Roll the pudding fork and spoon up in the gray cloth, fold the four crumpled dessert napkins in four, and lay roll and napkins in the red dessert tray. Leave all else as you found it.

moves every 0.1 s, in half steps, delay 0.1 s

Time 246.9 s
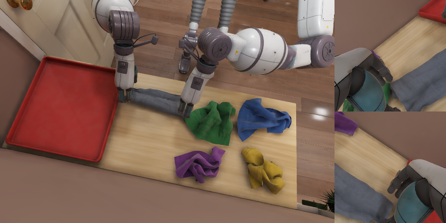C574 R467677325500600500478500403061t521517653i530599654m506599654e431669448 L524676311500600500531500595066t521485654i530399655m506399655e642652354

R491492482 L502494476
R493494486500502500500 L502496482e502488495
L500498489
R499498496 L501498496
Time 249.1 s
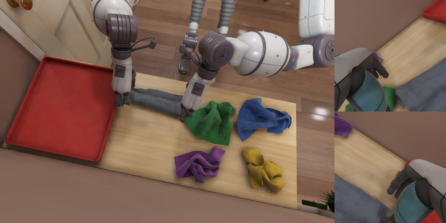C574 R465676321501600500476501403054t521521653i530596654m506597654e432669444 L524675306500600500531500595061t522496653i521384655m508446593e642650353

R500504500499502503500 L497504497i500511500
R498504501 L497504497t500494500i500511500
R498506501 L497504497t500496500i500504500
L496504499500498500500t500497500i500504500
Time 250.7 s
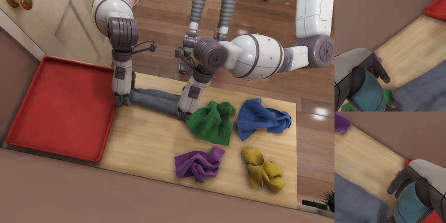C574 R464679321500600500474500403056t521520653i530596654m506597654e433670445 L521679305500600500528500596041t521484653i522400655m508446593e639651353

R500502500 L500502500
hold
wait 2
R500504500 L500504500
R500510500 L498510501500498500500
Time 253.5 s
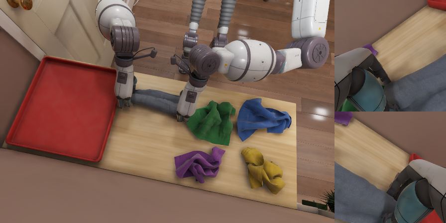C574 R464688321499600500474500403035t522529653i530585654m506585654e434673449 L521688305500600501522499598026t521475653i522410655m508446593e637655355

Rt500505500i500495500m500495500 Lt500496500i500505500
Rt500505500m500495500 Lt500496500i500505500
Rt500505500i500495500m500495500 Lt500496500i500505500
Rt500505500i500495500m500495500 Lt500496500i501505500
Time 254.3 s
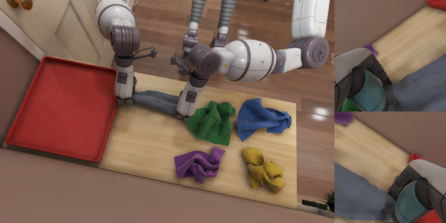C574 R464688321499600500474500403013t522540653i530574655m506573655e434673449 L521688305500600501522499598012t522466653i524422655m508446593e637655355

Rt499505500i500494500m500495500 Lt499495500i500505500
Rt500505500i500494500m500495500 Lt500495500i501506500
Rt500505500i500494500m500495500 Lt500495500i501506500
Rt500506500i500493500m500495500 Lt500495500i501506500
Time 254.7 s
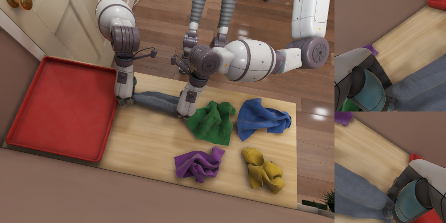C574 R464688321499600500474500403001t521546654i530568655m506567655e434673448 L521688305500600501522499598004t521461653i524427655m508446593e637655355

Rt500506500i500493499m500495500 Lt500495500i501506500
Rt500507499 Lt500495500i501506499
Rt501509498i500492498m500498499 Lt500494500i501507499
Rt502519494i499486495m501495497 Lt500494500
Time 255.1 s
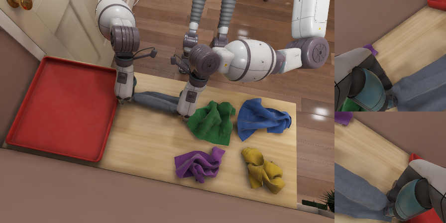C574 R464688321499600500474500403000t521547655i530566656m506562655e434673448 L521688305500600501522499598000t522456654i525433656m508446593e637655355

Rt503528489i498479492m501492495 Lt500493499
Rt503532487i498478491m501491495 Lt500492498i501507498
Lt501481494i502516494m500500497
Lt502472490i504526489m500501496
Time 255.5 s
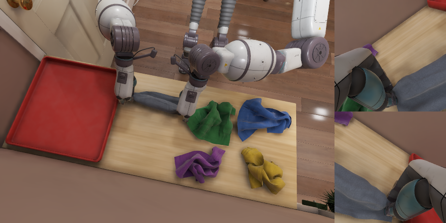C574 R464688321500600500474500403000t520548654i527565655m506561654e434673448 L521688305500600501522499598000t522455655i525435655m508446593e637655355

Lt503470488i505529487
Lm500500496
Lm500500496
Lm500500496
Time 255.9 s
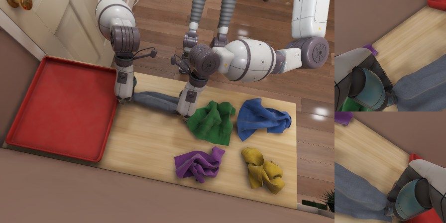C574 R464688321500600500474500403000t520548655i528565655m506561654e434673448 L521688305500600501522499598000t522454654i526435655m508447589e637655355

Lm500500496
Lm501500496
Lm501500496
Lm500500496
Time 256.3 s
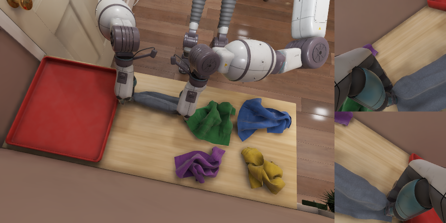C574 R464688321500600500474500403000t520548655i528565655m506561654e434673448 L521688305500600501522499598000t522454654i526435655m509446584e637655355

Lm500499497
hold
R500496500 L500498500498500501500m500498499
R498492501497500499500 L498492501
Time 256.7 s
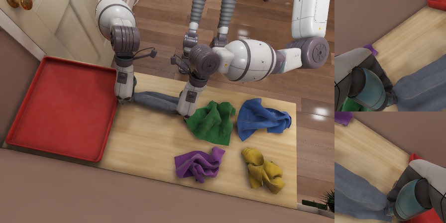C574 R464688321499600500474500403000t520548655i528565655m506561654e434673448 L521688305500600501522499598000t522454654i526435655m509446580e637655355

R498488501 L499488503498502501500m500499499
R499486503496500501500 L499484503496502501500
R499482503496500501500 L499484503496502501500
R499480503496500501500 L499482503496502501500
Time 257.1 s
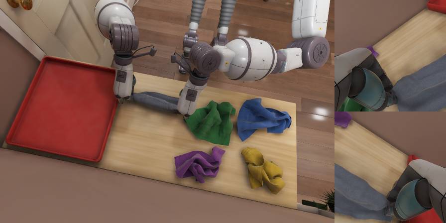C574 R464686321500600498474498404000t520548655i528565655m506561654e434672449 L520686305500600499522501597000t522454654i526435655m509444579e637655355

R498480501496500501500 L499478503496502501500
R498480501496500501500 L499478503494502502500
R497478503496500499500e489490504 L499478503494504502500
R497478503496500499500 L501478502494504502500
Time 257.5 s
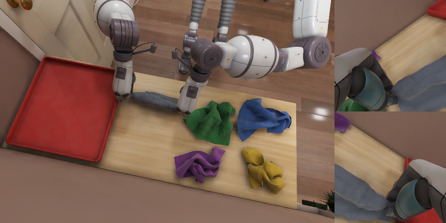C574 R464682321499600495474495404000t520548655i528565655m506561654e433672449 L520682305498600496524505597000t522454654i526435655m509444578e638654355

R497478503494500502500 L501478502
R501480502 L499480503496502501500e504486494
R498482501496500501500 L499482503496502501500
R498484501 L501484502496502501500
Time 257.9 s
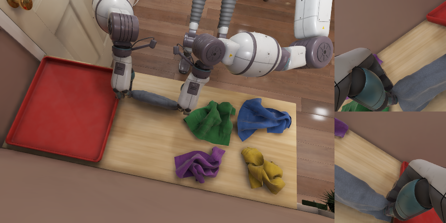C574 R463677322498600492474492404000t520548655i528565655m506561654e431670450 L520678306497600493526508596000t522454654i526435655m509444578e639652354

R499488503497500499500 L501488504498502501500
R501488502497500499500 L499488503498502501500
R500494500498500501500
hold
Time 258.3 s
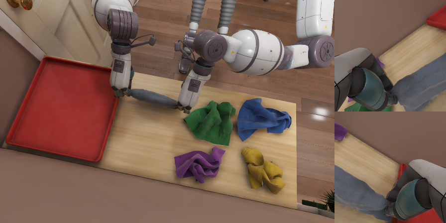C574 R463674322498600490474490404000t520548655i528565655m506561654e431669451 L520675306496599491527510596000t522454654i526435655m509444578e640651354

R500500500
hold
hold
R492498501498500501500 L492498501498502501500
R483496500499502503500 L484496502497504503500
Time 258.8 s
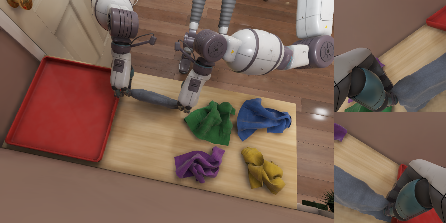C574 R463674322498599490474490404000t520548655i528565655m506561654e430669450 L519674306496599490527510596000t522454654i526435655m509444578e640651354

R475494501498502505500 L477494502498504505500
R472492500498502505500 L475492501498504505500
R470492500498502507500 L471492502498506505500
R468492499498502507500 L469492503498506507500
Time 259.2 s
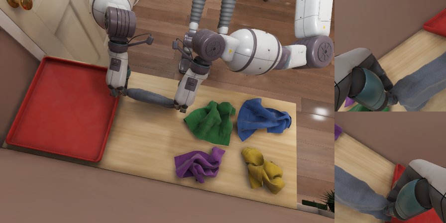C574 R458673322494599488473487405000t520548655i528565655m506561654e428667452 L515673306493599489530513595000t522454654i526435655m509444578e637652353

R466492500496502508500 L467492504498506507500
R464492500496502508500 L465490502496506508500e484498497
R462492501496502508500 L463490503496508508500e484496497
R462492501496502508500 L463492503496508508500e484500497
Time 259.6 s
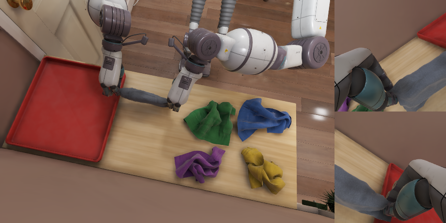C574 R451672322490599487472484405000t520548655i528565655m506561654e427666454 L508672307489599488533515593000t522454654i526435655m509444578e634652353

R460494502496504508500 L461494504496508508500e481504501
R460494502496504508500 L461494504496506508500e479506501
R458494502496502508500 L461494504499506509500e479504501
R460498506498502507500 L460498506499506509500
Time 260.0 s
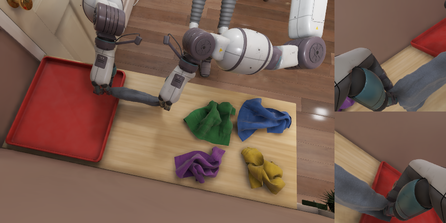C574 R443670322484598485471481406000t520548655i528565655m506561654e424663457 L500670307483598486537519591000t522454654i526435655m509444578e630652353

R458500507498502507500 L458500507498506507500
R456498508498502507500 L456500508498508507500
R454502508498502507500 L455500510498508507500
R452500509496504508500 L453500511499506509500e474504503
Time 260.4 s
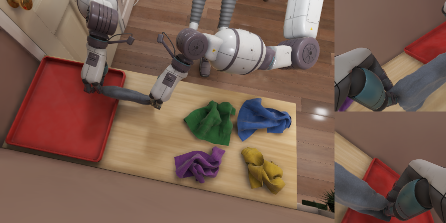C574 R435670323479596484471478407000t520548655i528565655m506561654e422661461 L491670308478597486540522589000t522454654i526435655m509444578e625653354

R448500510496504508500 L449500512499506509500
R445500512498504507500 L447500513498508507500
R445500512498502507500 L445500514498508507500
R443500512498502507500 L445500514499508509500
